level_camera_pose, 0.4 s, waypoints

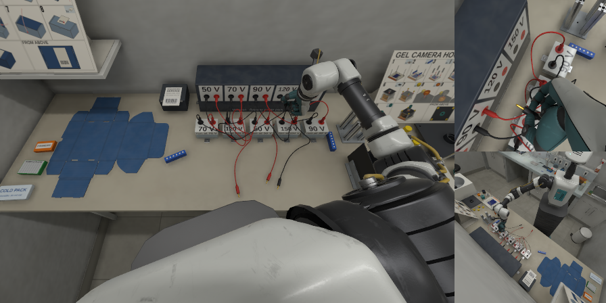R 219 555 526, -60 71 37, 78 62 7, 0, tips 18 38 105, 19 57 108, 7 45 62, -10 43 56, -22 42 51. Base. Head -20 60. Camera 713, 0 87 49, 100 0 0
R555639382440571537578562507000t500500500i500500500m500500500r500500500l500500500 B500500500 E500500

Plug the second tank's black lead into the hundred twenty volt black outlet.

R557644383440571537577564500000t502521485i506475480r500500499
